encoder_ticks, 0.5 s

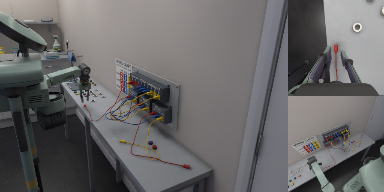R joints -109 97 81 94 97 95 105, 476 533 70, -1 26 -97, 100 2 0, 28. Torso joints 598. Base. Camera 212 -1123 678, 39 86 -34, 91 -41 1
807,3154,2965,3114,3150,3131,3242,28,598,0,0,2048

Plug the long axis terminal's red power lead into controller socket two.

800,3118,3007,3133,3186,3093,3229,28,598,0,0,2048
